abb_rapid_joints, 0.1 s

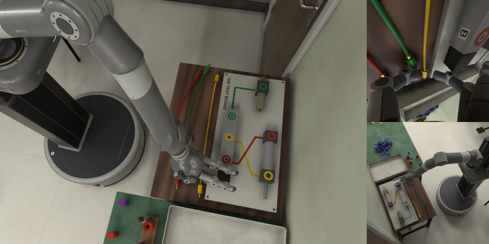R joints 1 62 -15 96 13 -8 -17, 714 -206 29, 45 -29 -85, 89 11 43, 22, tips 0 -24 158, 30 125 157, 0 22 160, -30 125 157. Torso joints 872. Camera 714 -340 1008, -11 33 -94, 97 23 -3
MoveAbsJ [1.3,62.4,-15.1,96.4,13.1,-8.2,-16.8], vmax, fine, tool0;
g_MoveTo 22.3;
Set_thumb [0.0,-23.9,157.7];
Set_index [30.3,124.9,156.8];
Set_middle [0.0,21.8,159.6];
Set_ring [-30.3,124.9,156.8];
Set_torso [872.3];

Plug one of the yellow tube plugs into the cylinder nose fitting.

MoveAbsJ [1.2,63.1,-16.1,94.4,11.8,-4.2,-18.1], vmax, fine, tool0;
g_MoveTo 23.1;
Set_thumb [0.0,-23.8,157.2];
Set_index [30.3,125.0,157.1];
Set_middle [0.0,22.1,159.8];
Set_ring [-30.3,125.0,157.1];
